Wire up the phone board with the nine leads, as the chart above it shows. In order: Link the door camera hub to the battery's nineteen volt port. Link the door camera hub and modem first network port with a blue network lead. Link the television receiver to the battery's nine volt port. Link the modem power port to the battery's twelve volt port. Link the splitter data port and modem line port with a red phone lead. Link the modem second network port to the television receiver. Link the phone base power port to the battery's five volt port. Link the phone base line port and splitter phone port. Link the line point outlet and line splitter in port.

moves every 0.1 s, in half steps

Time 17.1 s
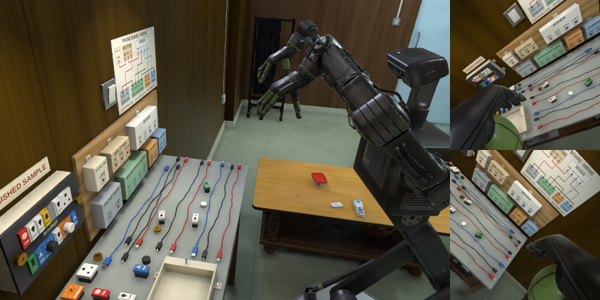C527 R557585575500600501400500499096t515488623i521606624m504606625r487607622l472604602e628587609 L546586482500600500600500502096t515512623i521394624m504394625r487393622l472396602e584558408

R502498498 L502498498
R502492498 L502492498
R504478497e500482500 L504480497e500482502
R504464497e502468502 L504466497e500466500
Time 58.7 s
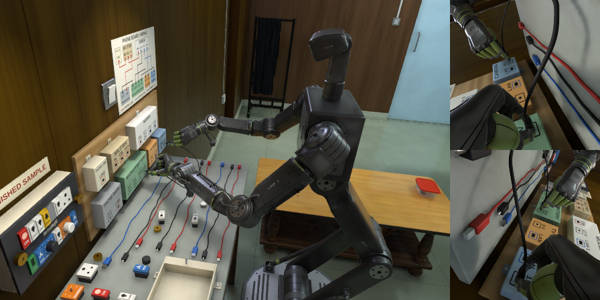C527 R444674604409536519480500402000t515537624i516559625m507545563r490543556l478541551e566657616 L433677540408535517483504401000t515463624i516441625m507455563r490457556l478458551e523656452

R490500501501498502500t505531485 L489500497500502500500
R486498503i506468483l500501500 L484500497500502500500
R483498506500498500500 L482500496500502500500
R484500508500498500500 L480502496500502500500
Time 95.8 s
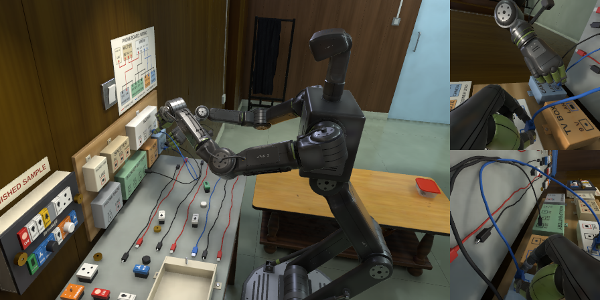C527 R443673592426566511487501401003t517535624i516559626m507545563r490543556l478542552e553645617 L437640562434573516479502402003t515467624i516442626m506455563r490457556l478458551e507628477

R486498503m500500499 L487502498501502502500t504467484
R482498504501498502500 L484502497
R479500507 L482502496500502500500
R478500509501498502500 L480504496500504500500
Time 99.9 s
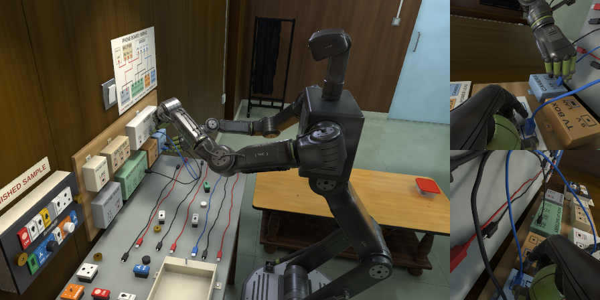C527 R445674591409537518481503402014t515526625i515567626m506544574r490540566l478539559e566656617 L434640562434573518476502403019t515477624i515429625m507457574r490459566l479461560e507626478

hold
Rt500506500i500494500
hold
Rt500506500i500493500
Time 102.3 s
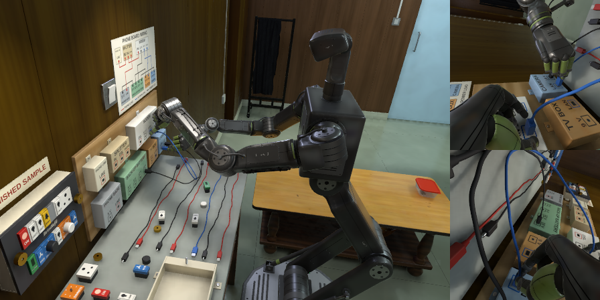C527 R445674592409538517483503402000t516538623i517554625m506545563r490542556l478541551e565655617 L435640561434573518476502403019t515477624i515429625m507457574r490459566l479461560e507626478

R483494512i502487495
R483494512
R483494512
hold
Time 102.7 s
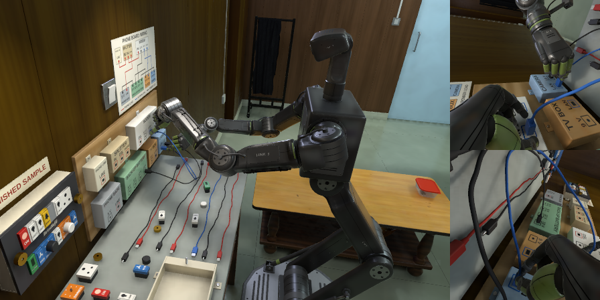C527 R444674592409538517483503401000t516539623i517554625m506545563r490542556l478541551e564655616 L435640561434573518476502403019t515477624i515429625m507457574r490459566l479461560e507626478

hold
hold
R492496507
R500496500r500501500
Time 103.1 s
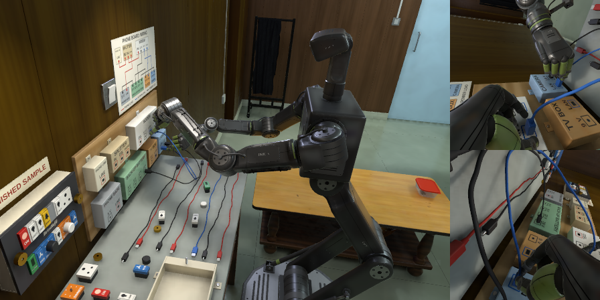C527 R444674592409538517482503402000t516539623i517554625m506545563r490542556l478541551e564655616 L434640561434573518476502403019t515477624i515429625m507457574r490459566l479461560e507626478

R501496497t500505498i500493497m500500502r500500502l500499501
Rt500493500i499506499m500499505r500498506l501498506e499494504
R500496500t500486501i499515500m500497508r500498508l501498505
Rt500484501i499517501m500499508r500499507
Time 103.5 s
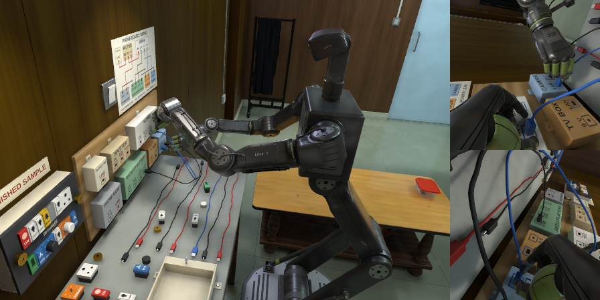C527 R444674592409537518481503402008t516530624i516563625m507543569r490541563l479539556e565655617 L434640562434573518476502403019t515477624i515429625m507457574r490459566l479461560e507626478

Ri499516501l500500502
Rt499496500i499505500m500501503r500500502
Rm500500502r500500502l500500502
Ri500498500
Rl501500502
hold
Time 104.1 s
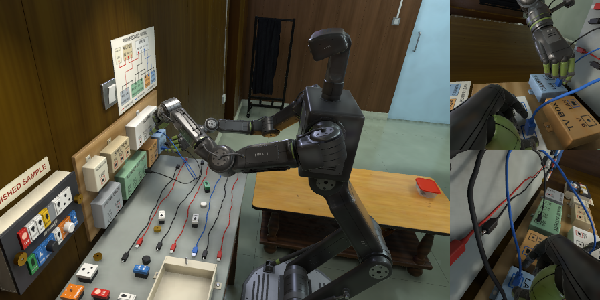C527 R444674592409537518481503402019t515523624i515571625m507543574r490541567l479539559e565655617 L434640562434573518476502403019t515477624i515429625m507457574r490459566l479461560e507626478

Ri500499500
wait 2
R503494497 L505494496
R508492497 L509490497
R516486497 L519486494
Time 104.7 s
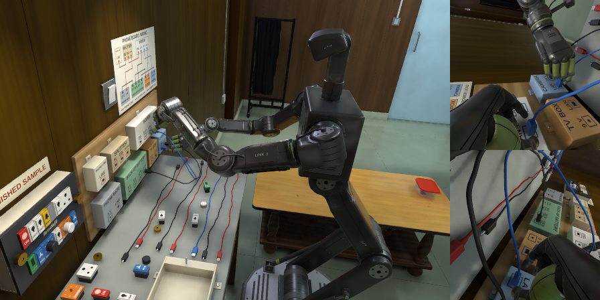C527 R444673592409537518481503402019t515523624i515571625m507543574r490541567l479539559e565655618 L435640562434573518476502403019t515477624i515429625m507457574r490459566l479461560e507626478

R523480494 L531478492
R530476490500504500500 L547470491
R534474489499508498500 L560466484
R532476487497512499500 L563472475500496500500
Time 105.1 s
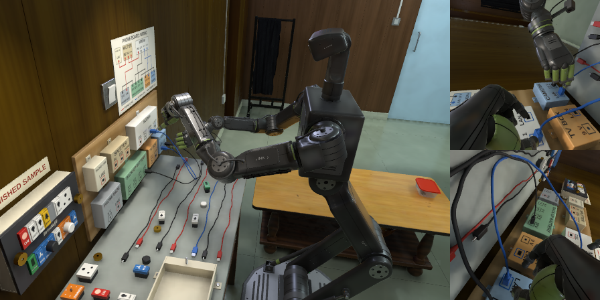C527 R451668591410538522478503403019t515523624i515571625m507543574r490541567l479539559e570654621 L446633559434573518476502403019t515477624i515429625m507457574r490459566l479461560e507629473

R527482485495518497500 L555482463500488500500
R521488480494524496500 L537500448499480498500t500495499i500504499m500500499l500500499
R515490480494530496500 L518512433499474498500t499500500i500499500m499500500
R511492482494532496500 L500526424500468500500t500496500i500503500m500500499
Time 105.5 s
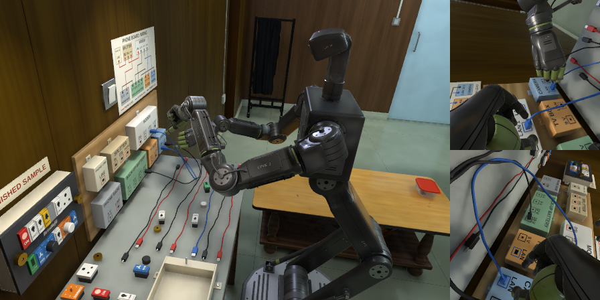C527 R455666587416541536460499408019t515523624i515571625m507543574r490541567l479539559e573662614 L452634547432573507492502400016t515475624i515430625m506457574r490459566l479461559e508635463

R511492484493534498500 L490534419500464500500t500502501i500498501m500500501
R512494485493534498500 L487536418500462500500t500497500i500503500m500500499
R510496486494532496500 L487534418498462501500t500501500i499500500m500500501l500500501
R508498487494532496500t501505499i501495499m500500499r500500499 L486536418498462501500
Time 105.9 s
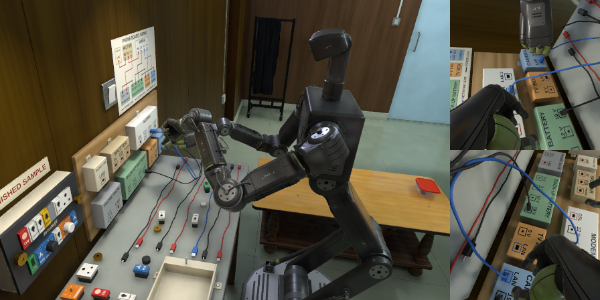C527 R457666585428546552440496420019t515523624i515570625m507543574r490541567l479539559e573671598 L449642529432573487520502402015t515474624i515431625m506457574r490459566l479461560e512642453

R506502485494532496500t501500500i500501500m500500501e487520429 L485536416500462500500
R504506486494532496500t501504499i500496499m499500500e484512444 L485536416500462500500i500501500
R503508489494532496500t500498501i499502501e481504456 L486536418497462499500t500499500
R501510489494532496500t500503500i500497500e479500463 L486536418497462499500t500499500
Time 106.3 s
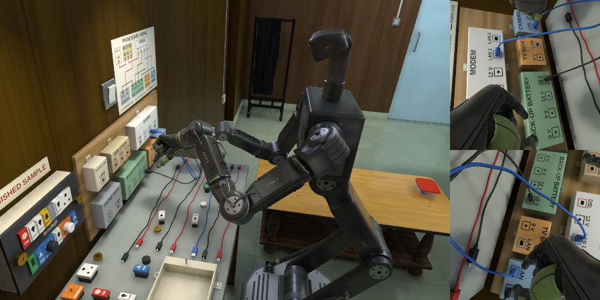C527 R458668583444551565422494437016t515525624i515569625m506543574r490541566l479539559e570674586 L445651510439573469547501412015t515475624i515431625m506457574r490459566l479461560e517647446

R499510490494532496500t500499501i500500501e477496468 L484536419498462501500i500501500
R501510489494532496500t500504499i500496499e475494470 L484538419498462501500
R501508489495532497500t500501500i500499500e474492473 L484536419498462501500t500499500i500501500
R501508491493532498500t499500500i499500500e472488478 L485536416500462500500
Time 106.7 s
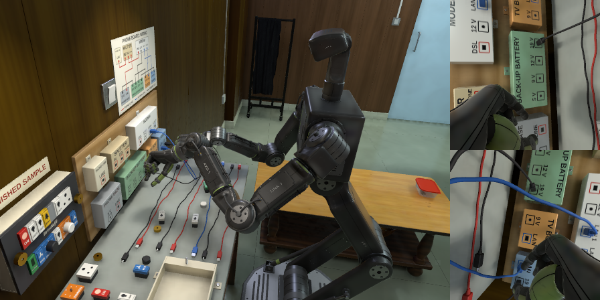C527 R459671581462556574409494458013t515528624i516567625m506543574r490541566l479539559e565673579 L442659491450572452570500428014t515474624i515432625m506457574r490459566l479461560e521651440

R501510491492530496500t500499500e469486483 L485536416500462500500i500501500
R501510491494530496500t500499500i499500500e465484484 L484534419498464501500
R501510491494532496500t500501500i500499500e463480485 L484536419498464501500i500501500
R500510494492532496500t500505499i501494499r500500499l500500499e461476485 L483534417498462501500
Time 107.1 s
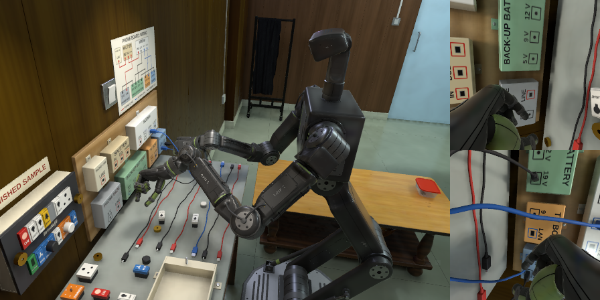C527 R459674579482561577402495481013t515527624i515568625m506543574r490541566l479539559e558669576 L439667473465572440587500450014t515473624i515433625m506457575r490459566l479461560e525653436

R496512495492530496500t500499500i500499500r500499500l500500501e460474486 L483534417498462501500i500501500
R495516497492530496500t500499500e458472489 L481536418498464501500
R492518501492532496500t500498501r500500501l500500501e456468489 L482538420500466500500
R487524504494530496500e456466489 L483542423500474500500
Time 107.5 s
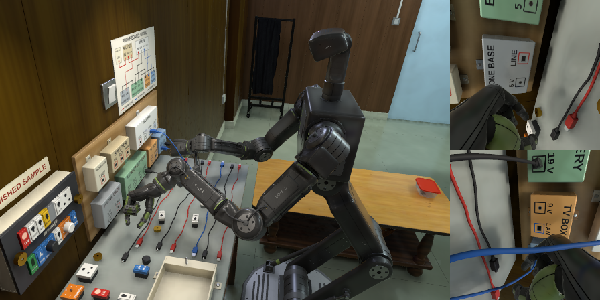C527 R458678579501565576400497504013t515527624i515567625m506543574r490540566l478539560e550664573 L435676455482572433597500474013t515473624i515433625m506457575r490459566l479461560e526653435

R485528505494526496500e459464490 L483546430498482501500
R487526504495520497500e465468495 L486546444499488503500
R489522506496514499500e472472499 L489540461
R494518506497508499500e482480502 L495530478
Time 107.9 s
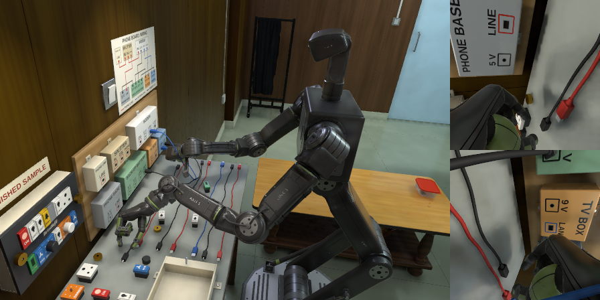C527 R455684580513567573402500518013t515527625i515567625m506543574r490540566l478539560e542657572 L432686443487572431598500482013t515473624i515433625m506457575r490459566l479461560e528654433

R495512504e486486503 L497516492500500500500
hold
L503500501
hold
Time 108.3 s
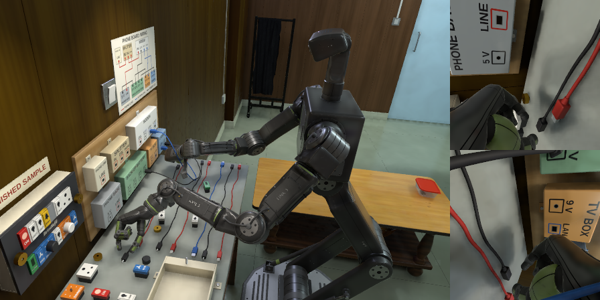C527 R454686580514567573402500518013t515527625i515567625m506543574r490540566l478539560e541656573 L432688443487572432598500482013t515473624i515433625m506457575r490459566l479461560e528654433

hold
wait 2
R501498504 L501496504
R502498506 L502494506
hold
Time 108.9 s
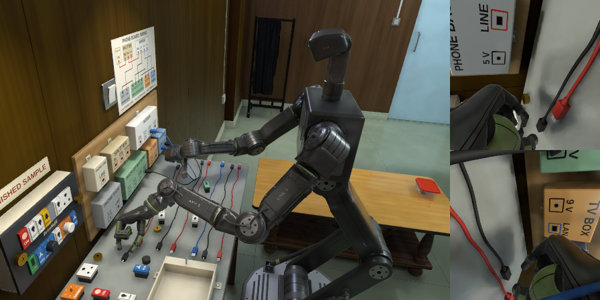C527 R454686581514567573402500518013t515527625i515567625m506543574r490540566l478539560e541656573 L432688443487572432598500482013t515473624i515433625m506457575r490459566l479461560e528654433

R503498503
hold
hold
R490506508500502500500e486484503
R480514515498504501500e476474504
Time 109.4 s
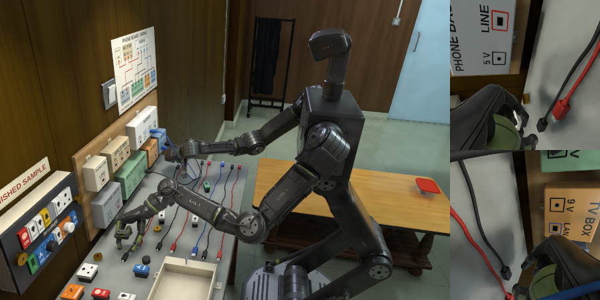C527 R454686581514567573402500519013t515527625i515567625m506543574r490540566l478539560e540655573 L432688443487572432598500482013t515473624i515433625m506457575r490459566l479461560e528655433

R482516515e480476503
R492514509e490484501
R499510504501500502500e494490502
R501508502e494492502
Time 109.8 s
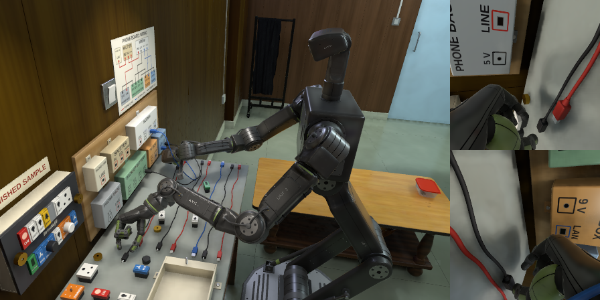C527 R451690583515567572402500520013t515527625i515567625m506543574r490540566l478539560e538651574 L432688443487572432598500482013t515473624i515433625m506457575r490459566l479461560e528654433

R496504501e490490501
R492500503e487484498
R487498506e485480494
R487494504e485480494
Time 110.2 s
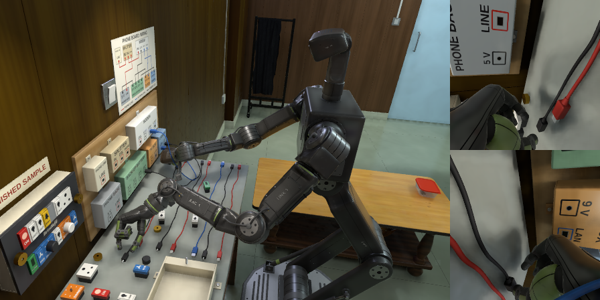C527 R449690583515567572402500520014t514526625i515567625m506543574r490540566l478539560e535648574 L432688443487572432598500482013t515473624i515433625m506457575r490459566l479461560e528654433

R496486501
R508478497
R520476491
R528482489
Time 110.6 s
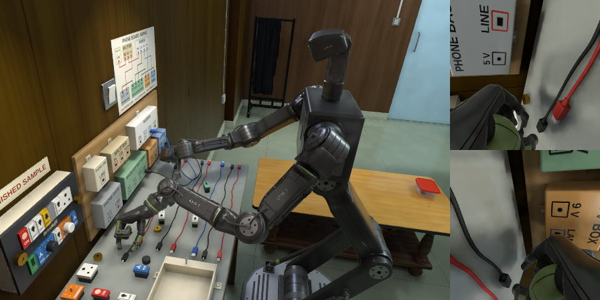C527 R449687582514568572402500520013t515527625i515567625m506543574r490540566l478539560e535648576 L432688443487572432598500481013t515473624i515433625m506457575r490459566l479461560e528655433

R523490492
hold
hold
hold
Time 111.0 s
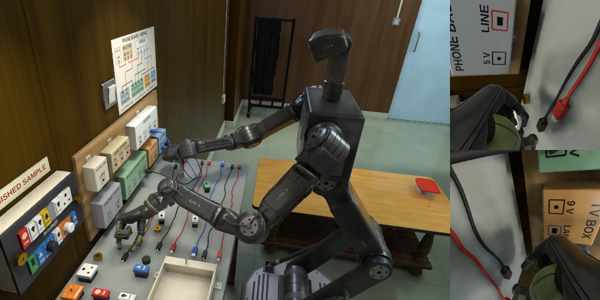C527 R452686581514567572402500520013t515527625i515567625m506543574r490540566l478539560e537650577 L432688443487572432598500482013t515473624i515433625m506457575r490459566l479461560e528655433

R502506499500494500500 L500506500498496501500
R503516501500490500500 L499514498498494501500
R503524503500490500500 L500520500
R501522504500494500500 L500520500500498500500
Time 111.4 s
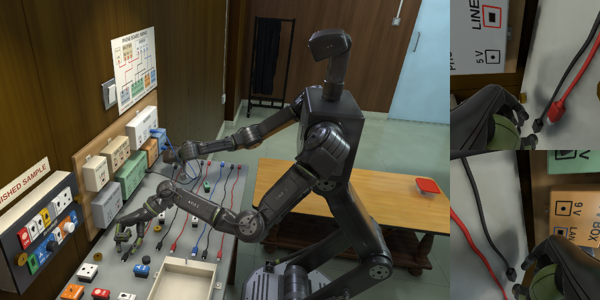C527 R452689581511567573401500515013t515527625i515567625m506543574r490540566l478539560e538652578 L431691443489571431599500484013t515473624i515433625m506457575r490459566l479461560e527655435

R503520501 L502518499
R502516499 L502514499501498502500
R502508499 L503508501
R503502501
